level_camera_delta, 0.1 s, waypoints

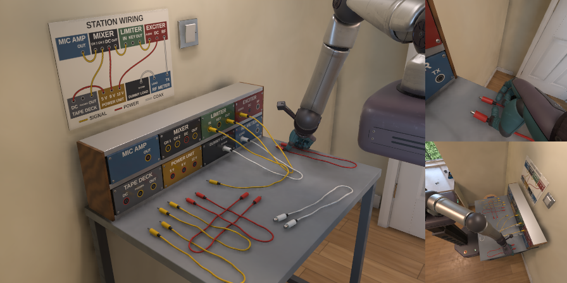R 262 597 1257, -37 89 27, 60 0 80, 6, tips 18 32 106, 18 62 108, 7 44 74, -10 40 66, -21 39 60. Base. Camera 594, -1 41 91, 100 3 0

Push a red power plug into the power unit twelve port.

R500501500499500499494t500504500i501495500m500500500r500500500l501500499
